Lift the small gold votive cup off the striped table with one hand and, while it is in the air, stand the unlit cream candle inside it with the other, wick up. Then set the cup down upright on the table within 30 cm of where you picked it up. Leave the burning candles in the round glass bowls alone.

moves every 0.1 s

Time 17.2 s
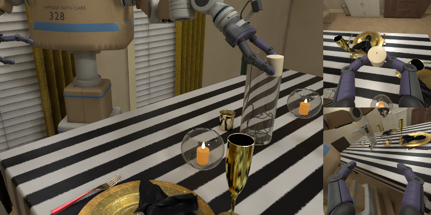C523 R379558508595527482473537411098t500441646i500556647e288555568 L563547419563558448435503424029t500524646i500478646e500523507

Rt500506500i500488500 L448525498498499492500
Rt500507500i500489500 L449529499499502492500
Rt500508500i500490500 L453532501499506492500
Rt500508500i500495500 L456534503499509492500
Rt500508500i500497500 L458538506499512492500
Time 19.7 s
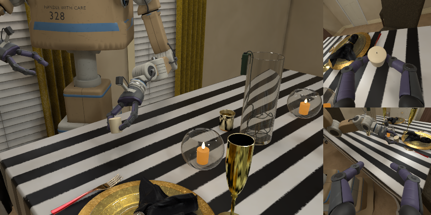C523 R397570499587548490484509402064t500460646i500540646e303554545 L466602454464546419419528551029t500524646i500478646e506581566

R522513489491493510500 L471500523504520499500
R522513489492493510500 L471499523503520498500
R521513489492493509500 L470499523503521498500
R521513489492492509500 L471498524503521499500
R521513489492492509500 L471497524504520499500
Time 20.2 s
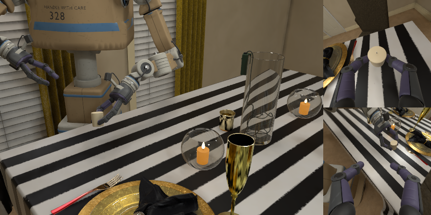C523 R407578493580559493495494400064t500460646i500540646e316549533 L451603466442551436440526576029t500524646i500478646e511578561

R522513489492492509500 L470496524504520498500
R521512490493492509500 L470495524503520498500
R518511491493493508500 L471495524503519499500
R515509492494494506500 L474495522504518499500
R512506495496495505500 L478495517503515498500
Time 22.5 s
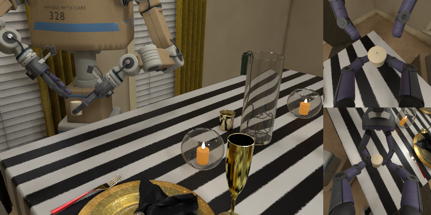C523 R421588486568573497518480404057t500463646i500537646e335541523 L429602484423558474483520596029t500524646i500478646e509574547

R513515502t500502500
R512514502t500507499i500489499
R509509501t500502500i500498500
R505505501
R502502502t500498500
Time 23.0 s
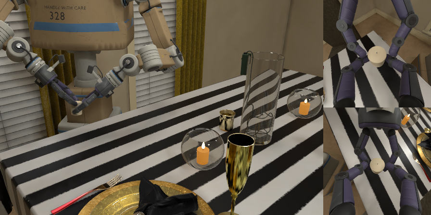C523 R428595486568573498518480404045t500469646i500530646e340544524 L429602484423558474483520596029t500524646i500478646e509574547

hold
Rt500499500
hold
Rt500505500i500495500
R500499501t500505500
Rt500505500
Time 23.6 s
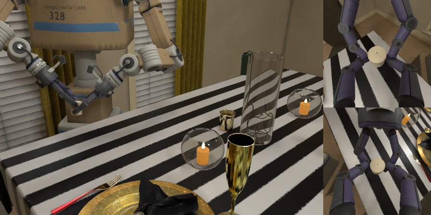C523 R428595486568573497518480404040t500471646i500528646e340544524 L429602484423558474483520596029t500524646i500478646e509574547

Rt500505500i500495500
Rt500505500i500496500
Rt500505500i500495500 Lt500483494i500522492
Rt500501500i500498500
Rt500507498i500489497
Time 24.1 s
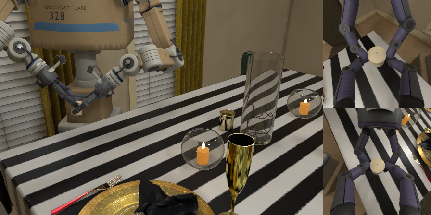C523 R428595486568573497518480404034t500475646i500526647e341544524 L429602484423558474483520596029t500524646i500478646e509574547

Rt500513495i500480493
Rt500517494i500475491
Rt500516494
Ri500475491
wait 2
Lt500490497i500514496
Lt500498500i500502500
Lt500502500i500498500
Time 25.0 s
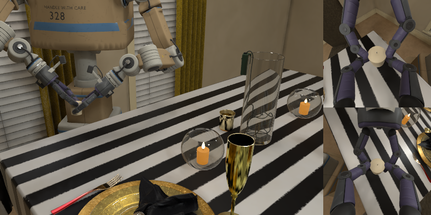C523 R428595486568573497517480404031t500477645i500524646e341544524 L429602484423558474483520596031t500525646i500478646e509574547

Lt500504500i500496500
Lt500506500i500493500
Lt500506500i500493500
Lt500503500i500495500
hold
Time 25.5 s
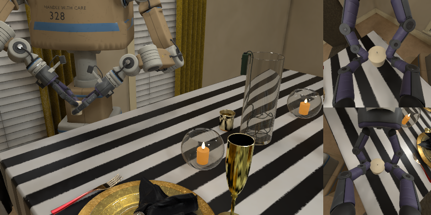C523 R428595486568573497518480404031t500477645i500524646e341544524 L429602484423558474483520596045t500532646i500470646e509574547

L503498502t500508500i500491500
L511498503t500519500i500481500
L523499506500498500500
L536499509501493500500
L547499513502488500500
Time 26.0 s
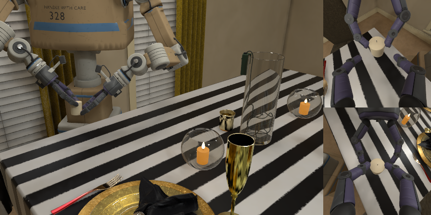C523 R428595486568573497518480404031t500477645i500524646e341544524 L438602486424558471479520596081t500550646i500452647e516573552

L551499515503484499500
L550499515503482499500
L549499514503481499500i500499500
L546499513503481500500
L546500513503481500500
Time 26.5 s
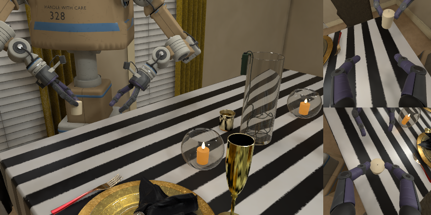C523 R428595486568573497518480404031t500477645i500524646e340544524 L463602492435561454453516587083t500550646i500451646e529569574

L547500514503480500500
L545499514503480500500e503493539
L546499514503480500500
L546500513503480500500
L547500513503480500500
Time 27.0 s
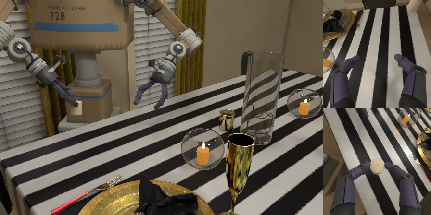C523 R428595486568573497518480404031t500477645i500524646e340544524 L488602498454564438426511566084t500550646i500450646e532564595

L546499512503480500500
L546499512503480500500
L546500513503480501500
L546500513502480501500
L545499513502480501500
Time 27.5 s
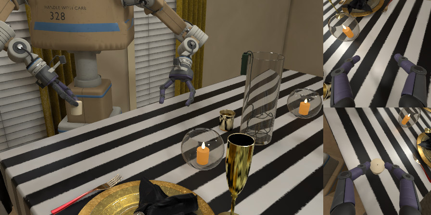C523 R428595486568573497518480404031t500477645i500524646e341544524 L513603504477567430407506537084t500551646i500450646e529560609

L545499512503480501500
L546499512503480501500
L545499512502481501500
L546499513502480502500
L544499512502480502500
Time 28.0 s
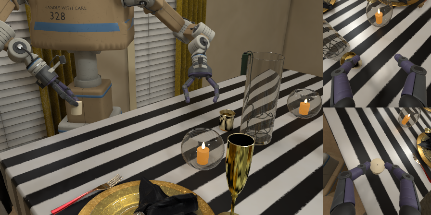C523 R428595486568573497518480404031t500477645i500524646e341544524 L538603510500570428400503503084t500551646i500450646e528557614

L543499511502481501500
L539499510502483501500
L529499508501487501500
L517498505500492500500
L508498503500496500500
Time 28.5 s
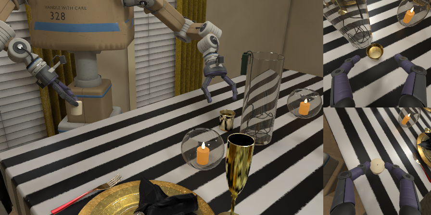C523 R428595486568573497518480404031t500477645i500524646e340544524 L559603515518572433403500474084t500551646i500450646e529557614

hold
hold
L499498501
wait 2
L500507498t500490500i500510500
L502518494t500496500i500505500
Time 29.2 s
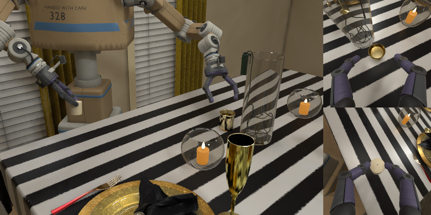C523 R428595486568573497518480404031t500477645i500524646e340544524 L560604515519572433404500473081t500549646i500451646e529557613

L503529488t500492500i500513500
L504533485t500499500i500505500
L504528486t500503500i500502500
L503518489t500494500i500512499
L501509494t500496500i500501500
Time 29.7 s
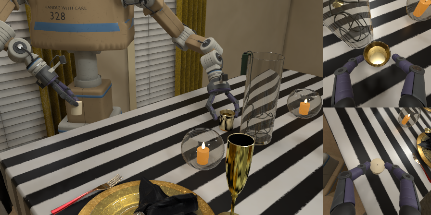C523 R428595486568573497518480404031t500477645i500524646e340544524 L562619507518572433404500473066t500544646i500462646e527565605

L500503498t500495500i500506500
L499500499t500496500i500504501
Lt500495500i500505500
L500499501t500495500i500505500
Lt500495500i500505500
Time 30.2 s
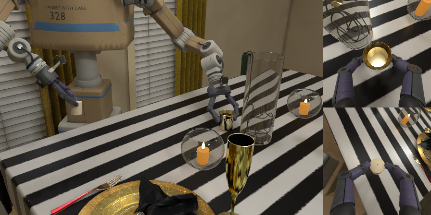C523 R428595486568573497518480404031t500477645i500524646e340544524 L562620506519572433404500473050t500536646i500469647e526565604

L499498501t500495500i500505500
Lt500497499i500505499
Lt500491498i500514496
Lt500485496i500523492
L499492501t500483496i500525492
L498486501t500482495
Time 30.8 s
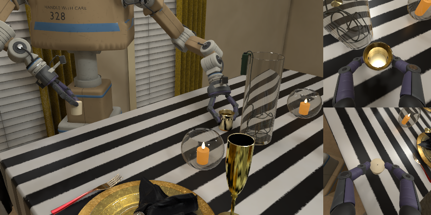C523 R428595486568573497518480404031t500477645i500524646e340544524 L562620506519572434404500473045t500533646i500472646e527565604

L493479500500502499500
L485474499500505498500
L472474498500509497500
L460479496500513496500e504493505
L452484495499516495500
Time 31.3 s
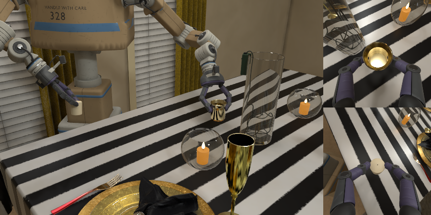C523 R428595486568573497518480404031t500477645i500524646e340544524 L554610506515572432402503481044t500533646i500472646e529562607

L449489495499518495500
L447492494499518495500
L447493494498518495500
L446492494498518495500
L447492495498518496500
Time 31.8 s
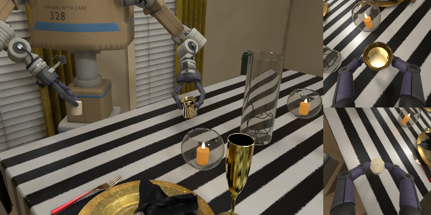C523 R428595486568573497518480404031t500477645i500524646e341544524 L524605502499570428402514515044t500533646i500472646e526564607

L447492494498518496500
L447492494497518495500
R497495503499499499500 L446492494497518495500
R495491506498498499500 L447493495497517495500
R492486509497497498500 L447493495497517495500
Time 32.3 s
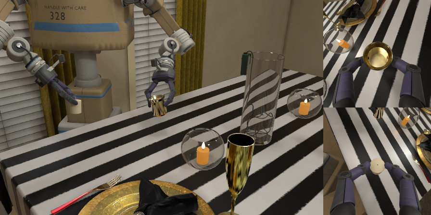C523 R427594487569572497519479404031t500477645i500524646e339544524 L496602498483567428413524544044t500533646i500472646e524569600

R491481512496496497500 L446492494497518496500
R491476514495494496500 L447492494497518496500
R493473515494493495500 L447493494496518496500
R500474515493493494500 L447493494496518496500
R508478515493493494500 L447493495496517496500
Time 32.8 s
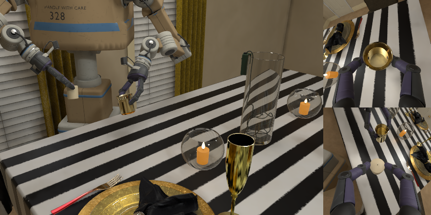C523 R424582493574567497526468409031t500477645i500524646e330545526 L468599495466565432433534566044t500533646i500472646e520575585

R516484511493494495500 L449493494496517496500
R519491507495495496500 L454493495496516497500e480510467
R517495505497496497500 L464494496497512498500
R511497504498498498500 L475496498498508499500
R505498503 L486497500499505500500
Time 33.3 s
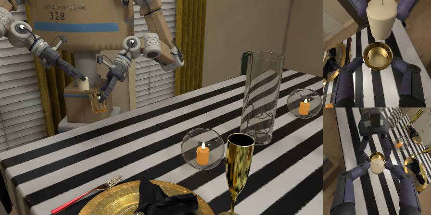C523 R433578496578562498530458414031t500477645i500524646e334546526 L446596492454563438453542577044t500533646i500472646e511580571

R502498502499500499500 L494498501
L498498501
hold
hold
hold
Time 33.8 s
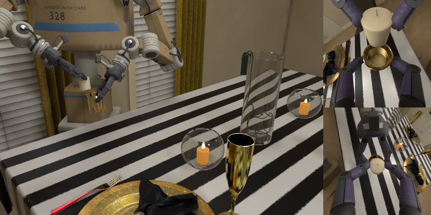C523 R434578497579561497530458415031t500477645i500524646e334546526 L445596492453563439454542578044t500533646i500472646e511580570

R506500504
R513502506
R517507506
R516511504
R511514500
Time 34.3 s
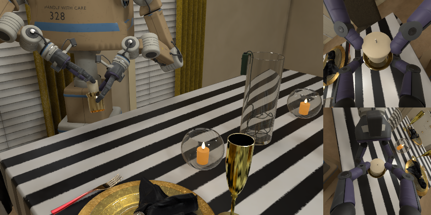C523 R441582498579561498530458415031t500477645i500524646e339548526 L445596492453563439454542578044t500533646i500472646e511580570

R505514497
R501512496
R501508496
R500504498
R500501500t500512497i500481494
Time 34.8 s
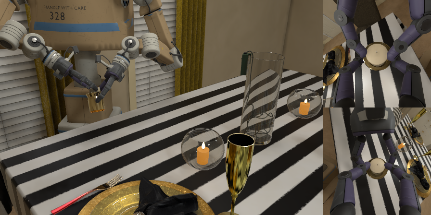C523 R442587496579561498530458415031t500477645i500524646e342549527 L445596492453563439454542578044t500533646i500472646e511580570

Rt500504499i500493498
Rt500499500i500501500
Rt500497500i500503500
Rt500495500i500505500
Rt500494500i500506500
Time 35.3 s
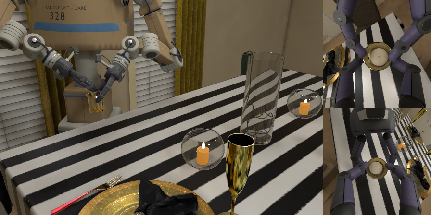C523 R442587496579561497530458415037t500473646i500527646e342550527 L445596492453563439454542578044t500533646i500472646e511580570

Ri500504500
hold
hold
hold
R494494502t500488500i500512500
R487489502501501500500e489494497 L500499501
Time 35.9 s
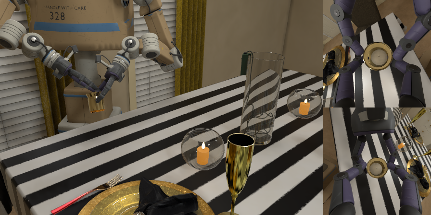C523 R441586496579561497530458414056t500463646i500535647e341550527 L445596492453563439454542578044t500533646i500472646e511580570

R477486497504503501500 L506500501501497500500
R469486492507505502500 L515502500502494501500
R465490488510507503500 L527504498504490503500
R466495485511509503500 L537506496505486505500
R468498483512510503500 L543508496506483506500
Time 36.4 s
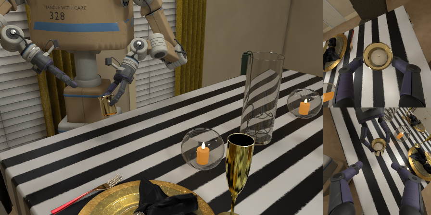C523 R425582490576565497520472406069t500457646i500542646e332545526 L458599490460565436440534572044t500533646i500472646e515578575

R472499484511509503500 L545508496506482506500
R478500488508507502500 L545508495506482506500
R485500493505505502500 L546508495506482506500
R492499497 L545508496506482506500
L544508496505482506500
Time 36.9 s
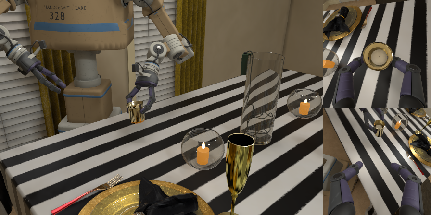C523 R417582485574568497512483402069t500457646i500542646e329542525 L482604487473568432416518552044t500533646i500472646e523574583

R499499501500500500500 L544508495505482506500
L544508495504482506500
L544509496504482506500
L542511496504483506500
L537515496503485505500
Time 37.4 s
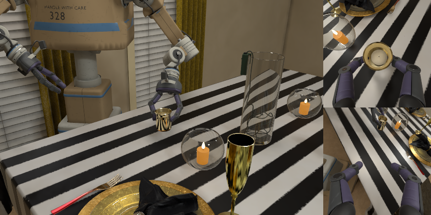C523 R417582485574568497512483402069t500457646i500542646e329542525 L506610484486571432403504524044t500533646i500472646e526571586

L529519497503487504500
L518520500502492503500
L509517500501496501500
L503512501
L500507501
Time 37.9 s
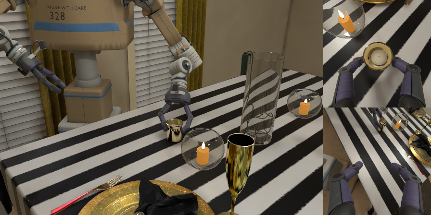C523 R417582485574568497512483402069t500457646i500542646e329542525 L513620483490573432401500514044t500533646i500472646e523573587

L499503502
Lt500487497i500519495
L499499501t500496499i500506499
Lt500501500i500499500
Lt500503500i500497500
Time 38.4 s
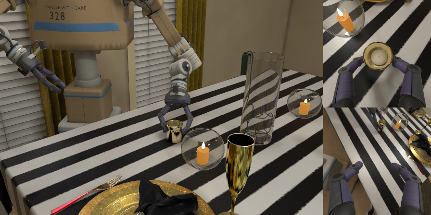C523 R417582485574568497512483402069t500457646i500542646e329542525 L513621483490573432401500514048t500534646i500470646e522574587

Lt500505500i500495500
Lt500507500i500491500
Lt500504500i500493500
L499498501t500500501
L499497502t500504500i500493500
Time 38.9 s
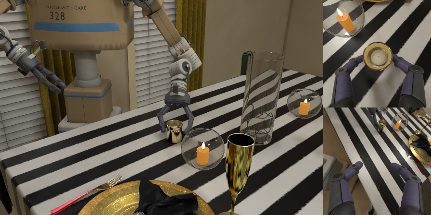C523 R417582485574568497512483402069t500457646i500542646e329542525 L513621483490573432401500514061t500540646i500462646e522574587

L499494505t500511500i500487500
L500490508
L502484513
L504478517
L506471520
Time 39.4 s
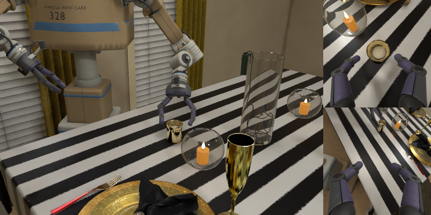C523 R417582485574568497512483402069t500457646i500542646e329542525 L514614489490573432401500514084t500551646i500450646e525571591

L509465522
L511462524
L511462523
L509469518
L506477513
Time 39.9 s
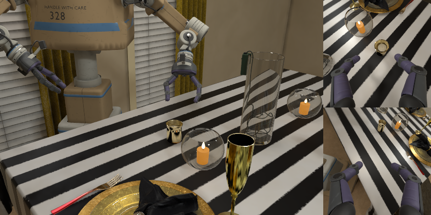C523 R417582485574568497512483402069t500457646i500542646e329542525 L520596500490573432401500514084t500551646i500450646e535559598

L503487507
hold
hold
hold
hold
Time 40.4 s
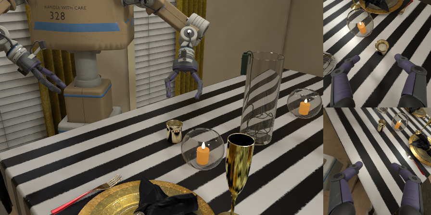C523 R417582485574568497512483402069t500457646i500542646e329542525 L520595501490573432401500515084t500551646i500450646e537557599

hold
hold
hold
hold
hold
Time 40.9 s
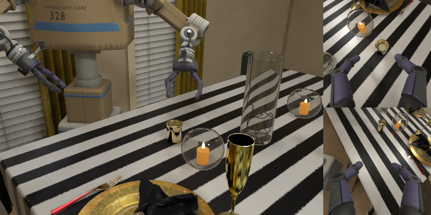C523 R417582485574568497512483402069t500457646i500542646e329542525 L520595501490573432401500515084t500551646i500450646e537557599

done
